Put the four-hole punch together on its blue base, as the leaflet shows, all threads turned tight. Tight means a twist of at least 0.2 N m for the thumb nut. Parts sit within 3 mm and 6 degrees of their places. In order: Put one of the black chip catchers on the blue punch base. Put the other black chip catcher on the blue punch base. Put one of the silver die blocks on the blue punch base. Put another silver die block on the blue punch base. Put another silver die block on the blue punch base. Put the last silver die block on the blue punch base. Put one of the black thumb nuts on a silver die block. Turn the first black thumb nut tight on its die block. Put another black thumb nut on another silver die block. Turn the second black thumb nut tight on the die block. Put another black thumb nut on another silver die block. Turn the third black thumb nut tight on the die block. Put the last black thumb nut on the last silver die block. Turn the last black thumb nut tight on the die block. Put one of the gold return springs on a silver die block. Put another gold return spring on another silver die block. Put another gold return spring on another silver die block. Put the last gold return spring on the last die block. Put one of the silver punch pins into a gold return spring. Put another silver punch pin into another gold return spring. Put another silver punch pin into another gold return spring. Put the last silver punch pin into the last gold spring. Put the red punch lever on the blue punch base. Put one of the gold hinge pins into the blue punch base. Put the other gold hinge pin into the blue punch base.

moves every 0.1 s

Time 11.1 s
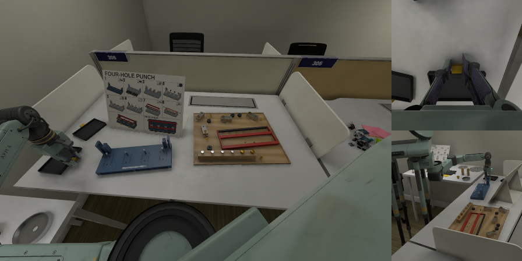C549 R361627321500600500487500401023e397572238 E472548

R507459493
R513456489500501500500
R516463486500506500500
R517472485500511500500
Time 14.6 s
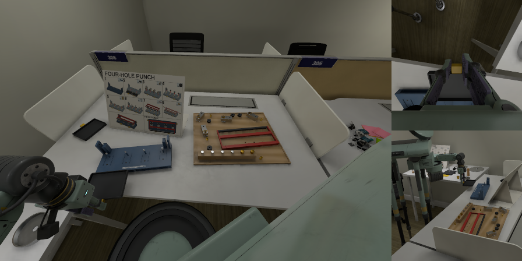C548 R416618271500600500400500491023e421566181 E472548

R500511501e500499501
R500522502e498505503
R500527504
R500523505
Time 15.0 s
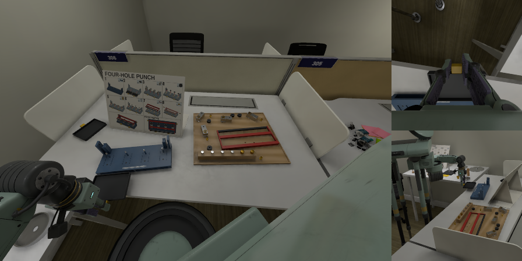C548 R416625272500600500400500491023e420568182 E472548

R499516507
R499508509
R499502510
R499500509
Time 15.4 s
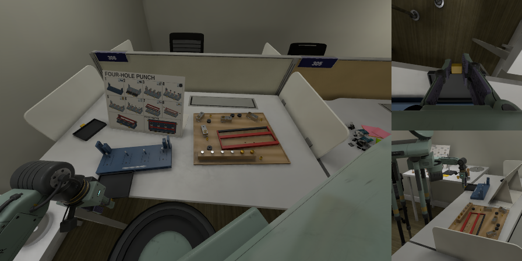C548 R416630275500600500400500491023e417570185 E472548

hold
R500500502500500500500
hold
hold
R498500512
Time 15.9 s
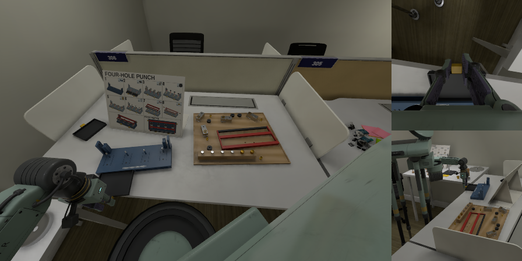C548 R416630277500600500400500491023e416570186 E472548

R497500525
R496500535
R496500536e479494537
R497500532e483495533
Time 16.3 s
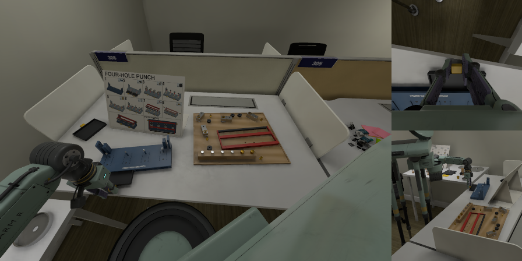C548 R415629289500600499400500491023e408569199 E472548

R498500528
R498500521
R498500516
R498500512
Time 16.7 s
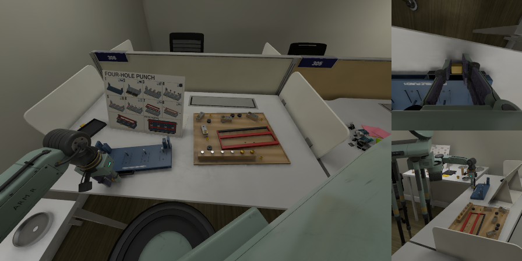C548 R414630298500600500400500491023e404569208 E472548

R499500510
R500500506
hold
hold
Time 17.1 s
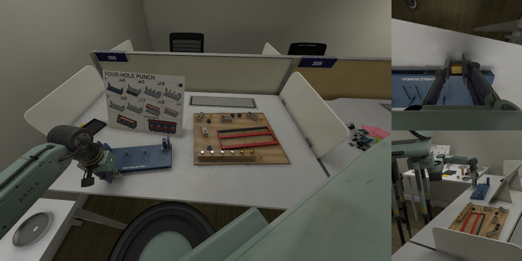C548 R414630301500600500400500491023e403569211 E472548

R499500500500500500510
hold
hold
hold
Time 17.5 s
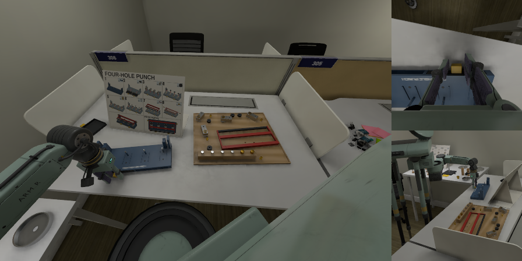C548 R413630301500600500400500491033e403569211 E472548

hold
hold
R501487496
R501473493500500500483
R501458495e505477496
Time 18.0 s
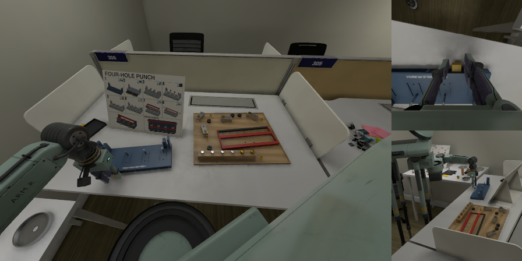C548 R414624300500600500400500491031e403567210 E472548

R501449498e505471501
R500450500
R500457500
R500469500
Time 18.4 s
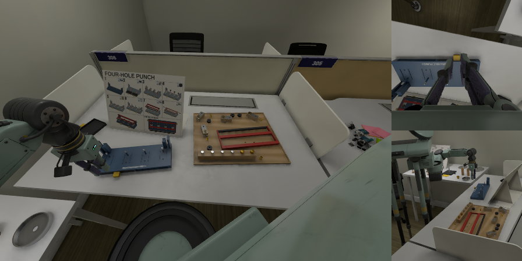C548 R414605299500600500400500491016e405557210 E472548

R500481500
R500492501
R500497501
hold
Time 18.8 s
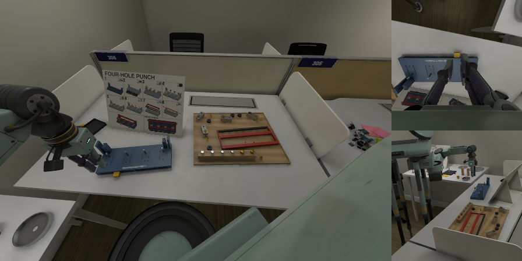C548 R414599299500600500400500491016e405555211 E472548

hold
hold
B504506500
B511515500
B519525500
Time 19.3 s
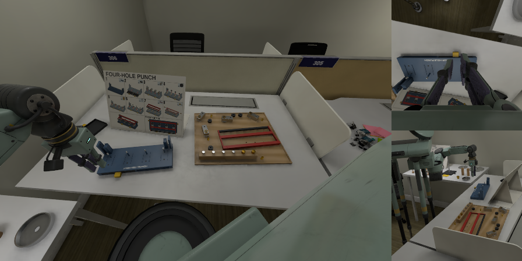C548 R414599299500600500400500491016e405555211 E472548

B524531499
B525532499
B522529500
B516522500
